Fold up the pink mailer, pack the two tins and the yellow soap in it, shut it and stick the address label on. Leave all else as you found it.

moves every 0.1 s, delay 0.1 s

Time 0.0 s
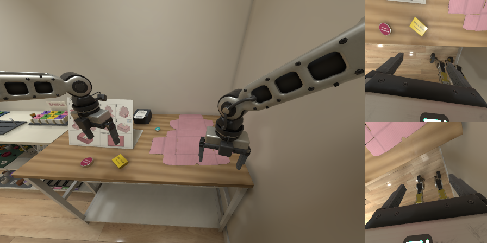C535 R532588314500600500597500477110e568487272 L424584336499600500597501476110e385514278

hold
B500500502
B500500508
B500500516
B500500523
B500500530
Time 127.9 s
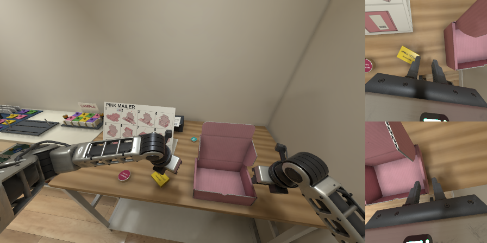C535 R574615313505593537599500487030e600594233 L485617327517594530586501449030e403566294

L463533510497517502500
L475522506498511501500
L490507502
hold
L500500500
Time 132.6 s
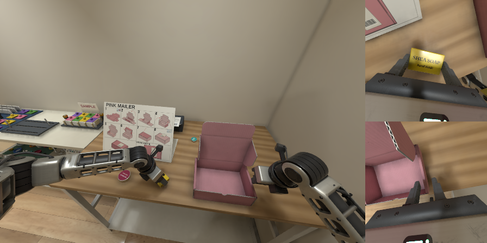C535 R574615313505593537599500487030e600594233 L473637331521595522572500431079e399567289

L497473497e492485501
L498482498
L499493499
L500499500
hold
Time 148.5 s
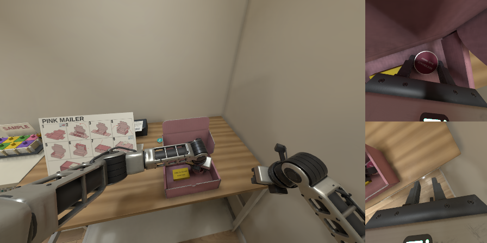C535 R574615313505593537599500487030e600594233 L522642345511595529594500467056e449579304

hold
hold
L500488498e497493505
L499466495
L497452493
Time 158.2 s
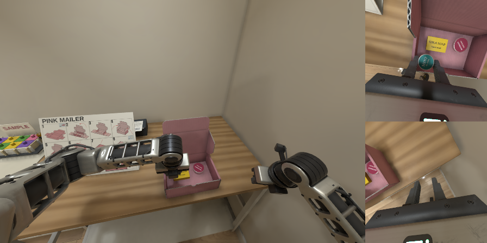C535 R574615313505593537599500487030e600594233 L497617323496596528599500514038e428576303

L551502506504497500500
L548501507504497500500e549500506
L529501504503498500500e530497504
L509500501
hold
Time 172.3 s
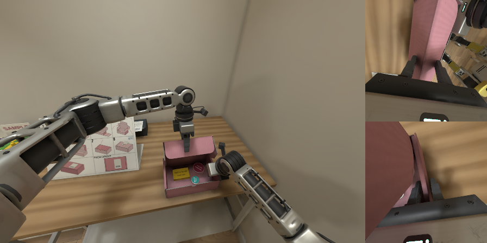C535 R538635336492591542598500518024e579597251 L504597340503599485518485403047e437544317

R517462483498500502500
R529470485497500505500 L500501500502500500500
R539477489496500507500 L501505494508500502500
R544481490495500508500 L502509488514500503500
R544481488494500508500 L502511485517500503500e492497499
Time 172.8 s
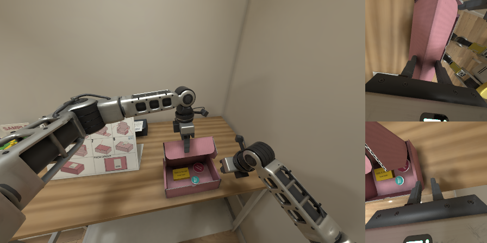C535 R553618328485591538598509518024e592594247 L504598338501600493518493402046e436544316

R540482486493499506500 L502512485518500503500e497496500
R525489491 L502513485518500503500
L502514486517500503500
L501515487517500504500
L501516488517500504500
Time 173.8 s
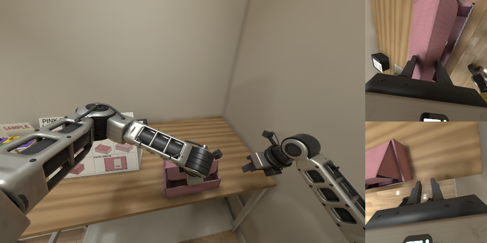C535 R566611323478593531597517518024e599590244 L506613325489582557515558420047e448550316

R500500500500500501500 L501517495515500503500
L500510497509500502500
hold
R500500500 L500501499
hold
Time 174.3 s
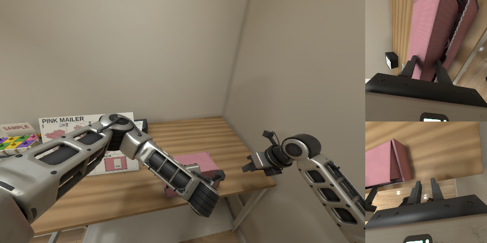C535 R566611323477592531597518518024e599590244 L507619323487569571513572432047e454555315

L500501499499501500507
L500501497493501499500
L501500496486500497500e487492503
L501501495482500497500
L501499496481500497497
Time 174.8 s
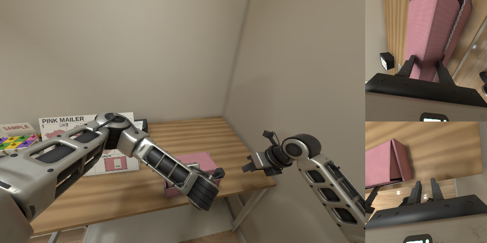C535 R566611323477592531597518518024e599590244 L507619321489579560514561422054e449553316

L501500496481500496500
L501501497482500496500
L501503497482500497500
L501504497482500497500
L501506497484500497500
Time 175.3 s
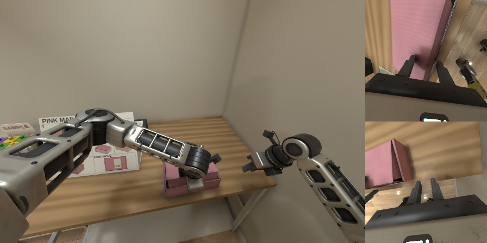C535 R566611323477592531597518518024e599590244 L508619319495595529517530406052e440552316

L500507497486500497500
L500509498490500498500
L500511498493500499500
L500510499496500500503
L500509499
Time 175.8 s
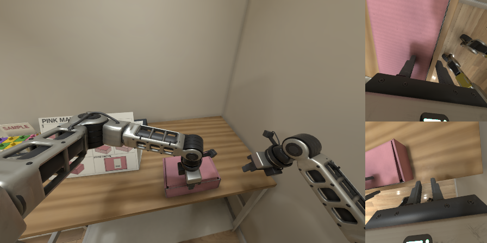C535 R566611323477592531597518518024e599590244 L508623318499600509518509402051e438555315

L500507500
L500506500
L500504500
L500503500
L500503500
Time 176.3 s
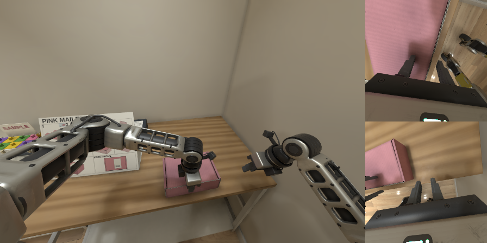C535 R566611323477592531597518518024e599590244 L508626318498600509517509402055e438556314

hold
hold
L499483500
L495465499e492479504
L483463498
L469472495
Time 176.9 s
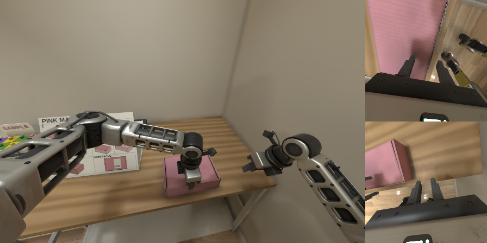C535 R566611323477592531597518518024e599590244 L506617317498600509517509402054e434550315

L460480493
L461485493
L476492495
hold
hold
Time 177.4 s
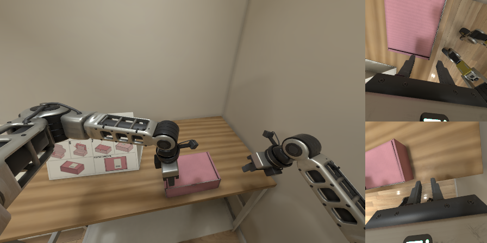C535 R566611323477592531597518518024e599590244 L489608314499600509518509402054e419546311

hold
L499500500
hold
hold
hold
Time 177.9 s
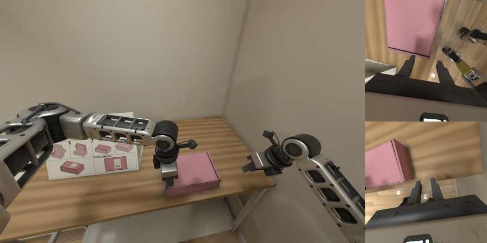C535 R566611323477592531597518518024e599590244 L489608314498600509518509402054e418546311

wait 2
B500500504
B500500511
B500500519
B500500526
R499500500 B500500534
B500500542
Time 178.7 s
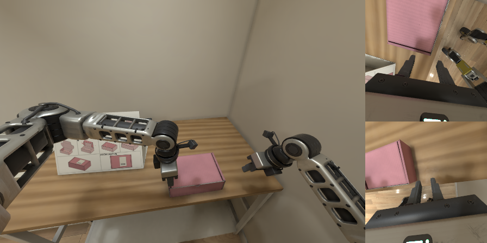C535 R566611323477592531597518518024e599590245 L489608314498600509518509402054e417546310

R499500501 L499500500 B500500548
B500500554
B500500560
L500500500500499500500 B500500566
B500500570
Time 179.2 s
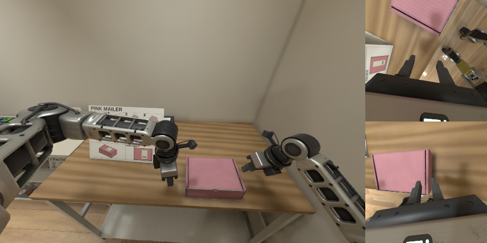C535 R566611324477592531597518518024e598590247 L489608314498600509518509402054e416546309

B500500573
B500500576
R499500500 B500500579
B500500581
L499500500 B500500581
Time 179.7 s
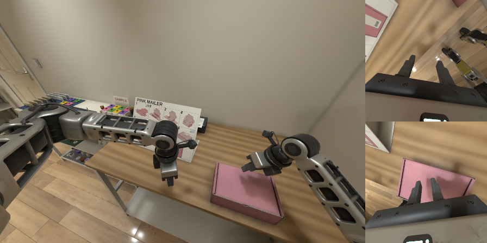C535 R566612324477592531597518518024e598590247 L489608314498600509518509402054e415546308

B500500580
B500500579
B500500578
B500500576
B500500572
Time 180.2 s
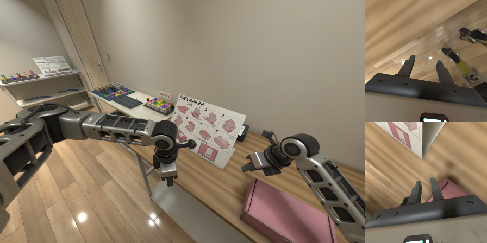C535 R566612324477592531597518518024e598590247 L489608314498600509518509402054e415546308

B500500568
L501500500 B500500563
B500500557
R501500500 B500500551
B500500545
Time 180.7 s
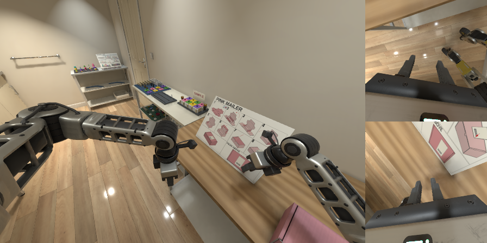C535 R566612324477592531597518518024e598590246 L489608314498600509518509402054e417546309

B500500538
B500500531
R501500499 B500500523
L501500500 B500500515
L501500500500501500500 B500500507
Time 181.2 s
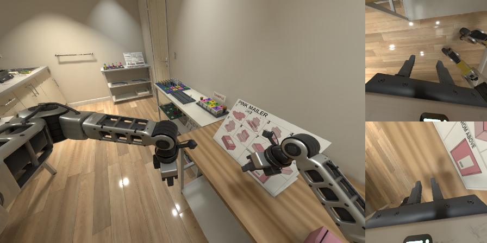C535 R566611324478592531597518518024e599590244 L489608314498600509518509402054e418546311

hold
hold
R520499489504498496540
R539498477509495492540
R546497472510494491537
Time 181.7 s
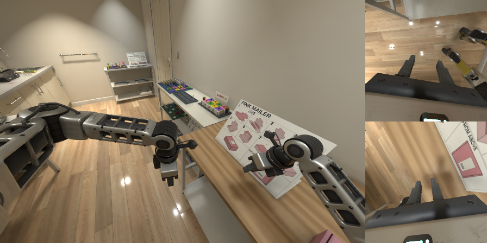C535 R572611320481592535597513521045e605589235 L489608314498600509518509402054e419546311

R546497473510494491500
R545497474510494491500
R545497474510495491500
R545497474509495491500e513476447
R544497475509494490500e505478449
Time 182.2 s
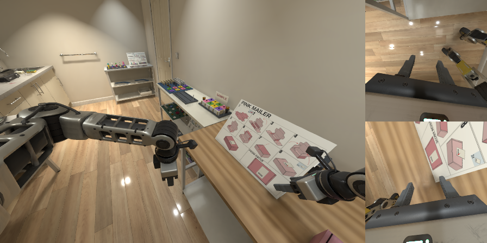C535 R598609305491586551594491532066e617577206 L489608315498600509518509402054e418546311

R545497477510494490500e498483453
R547498481511494490500
R548499492511494489500
R548499503512494488500
R546500516512493488500
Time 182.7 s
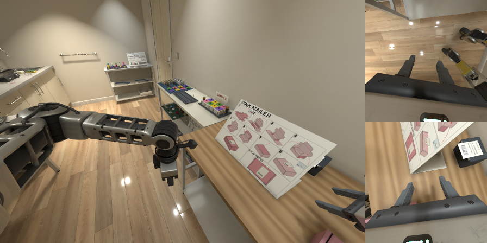C535 R623608297500574567586465538066e614572189 L489608315498600509518509402054e418546311

R544501526512493488500
R542501533512494489500
R538501536511494489500
R531501541510494490500
R522502547509495492500
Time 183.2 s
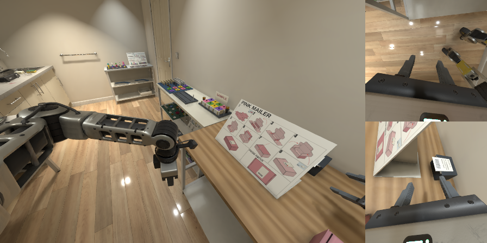C535 R646608313504557582571440538066e618575203 L489608315498600509518509402054e418546311

R512502551507496494500
R505502549505497495500
R500501531
R498500512
R498500502500500499500
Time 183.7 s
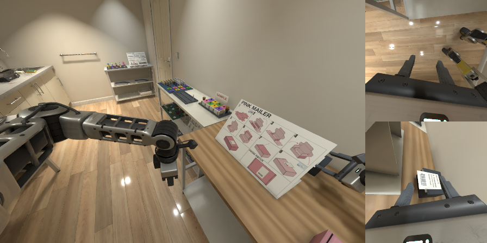C535 R651609334504548587563431535066e615580223 L489608314498600509518509402054e418546311

hold
hold
hold
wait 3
R499499500
hold
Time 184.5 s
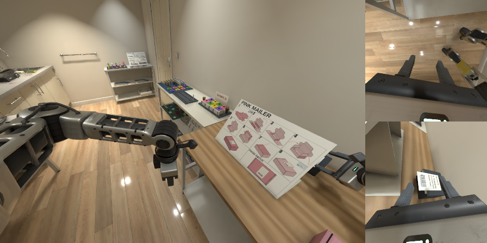C535 R651609335505548588563430535066e615581223 L489608314498600509518509402054e418546311

hold
hold
R502512513
R502523525
R500523528
R501516523500500500500
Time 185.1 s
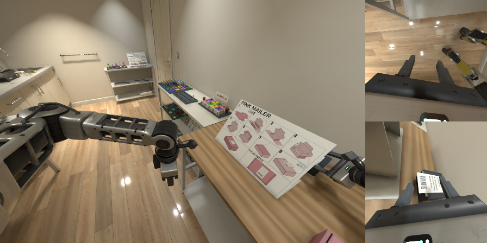C535 R651615342504548588563430535066e611583234 L489608314498600509518509402054e418546311

R501511519
R501510517
R500506511
hold
hold
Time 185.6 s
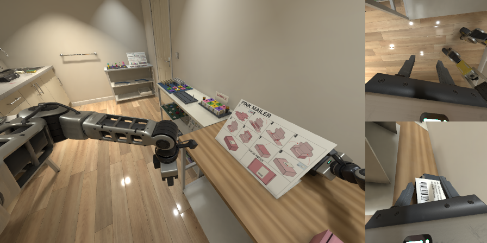C535 R652620350504548588563430535066e608582244 L489608314498600509518509402054e418546311

hold
hold
R501501500500500500460
R501501500500500500460
R500501501500500500460
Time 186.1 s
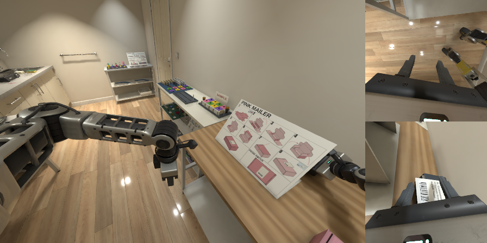C535 R651621350504548587563431536035e608582244 L489608315498600509518509402054e418546311

R502499501500501499465
R502502501500500500500
R500499500
R499495499
R500488500
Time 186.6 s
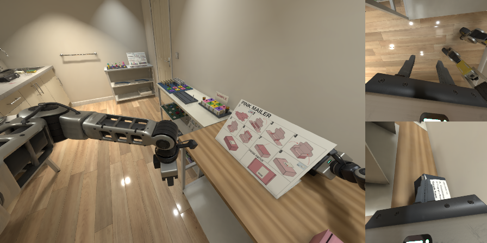C535 R652619350504548588563430535000e608581244 L489608314498600509518509402054e418546311

R506478503
R510473506
R514470508
R516470509
R514467507
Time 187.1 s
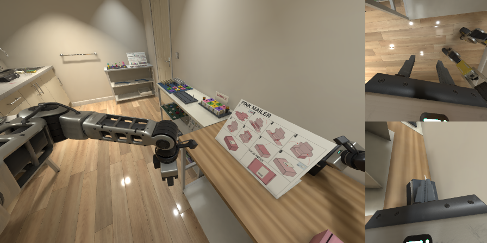C535 R658604354504548588563430535000e612574248 L489608314498600509518509402054e418546311

R509467505
R505479502
R501493501
hold
hold
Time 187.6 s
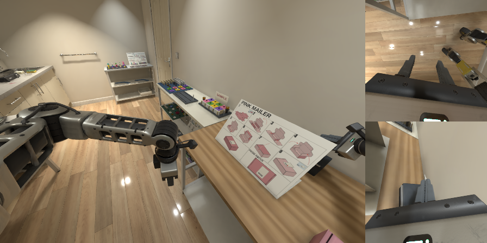C535 R660595355504548588563431535000e614570250 L489608314498600509518509402054e418546311

hold
R501500477 L499500504498493497460
R502500454 L498501508496486495460
R499499445500499500500 L497501507496483494460
R494499447500496500500 L497500508496483494485
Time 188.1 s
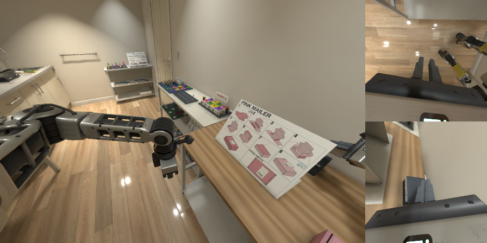C535 R660595339504548588563430535000e618574231 L488608317503600504535503406000e415547309

R486498450500492500500 L497500509496483494500
R479497451500488501500 L498501510496483494500
R473496453500484501500 L498501509496483494500
R469495455500482500500 L497501509496483494500
R467495458500482500500 L498500509496484494500
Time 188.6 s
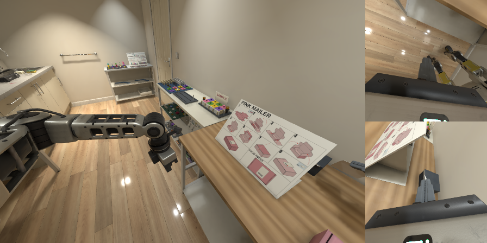C535 R649594313484548586553431549000e619574205 L487609322515599499563490423000e409548305

R466495459500481500500 L498500509496484494500
R466496460500481500500e491501475 L497500510496483494500
R465496460500481500500e491501477 L497501510496483494500
R463495462500480501500e490502480 L498501510497484494500
R460495467500481501500e490503483 L498500510496484494500
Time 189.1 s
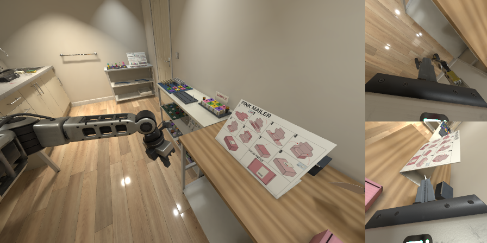C535 R630591291456548575533431564000e613575191 L486609327526596499582477447000e404550302

R454497475500482500500e490503486 L497500510496483494500
R448498485500483500500e492503491 L497500510496483494500
R447498498500486501500e497503498 L498500510496484494500
R449499510500489501500e501502504 L497501510496484494500
R450499518500491500500e505501510 L497500511496483494500
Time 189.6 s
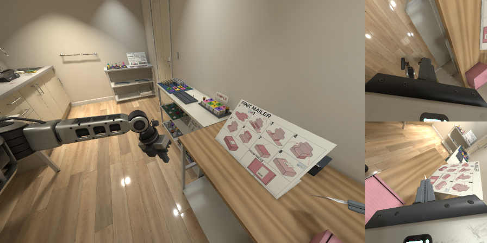C535 R603590286437548561515431571000e610577187 L484609333537593501590464478000e400551298

R452500522500493500500e508500515 L497500511496483493500
R453500523500494500500 L498500510496483493500
R453500524500494500500 L498500511496483494500
R453500524500495500500 L497500511496484494500
R453500524500495500500 L497500510497485495500
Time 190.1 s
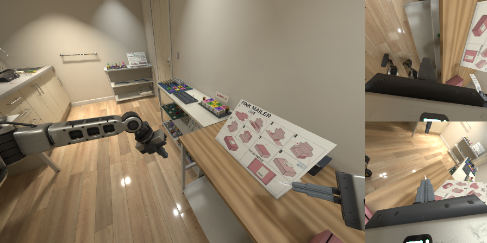C535 R576590299430549552506431572000e615577199 L483609339547588508587452511000e397551295

R454500523501494500500 L498500506498491497500
R454500524501494500500
R453500524500495500500
R453500524500495500500 L500500500500500500500
R453500524500495501500
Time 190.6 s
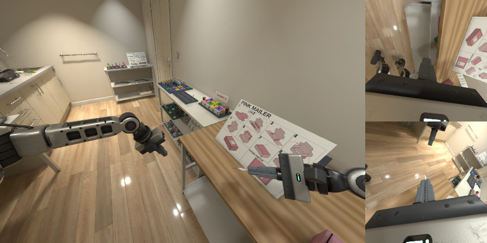C535 R550590311424548544497431572000e612585221 L482609341549587510585450519000e396552294

R453500525500495500500
R453501524500494500500
R453500524500494500500
R453500524500495500500
R453500524500495500500
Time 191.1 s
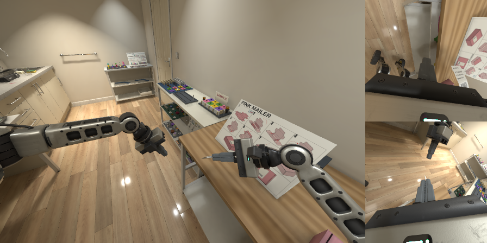C535 R523590324420548535490431571000e598591245 L482609341549587510585450519000e396552294

R453501524500495500500
R457501523500495500500
R473500514
R491500505501499499500
hold
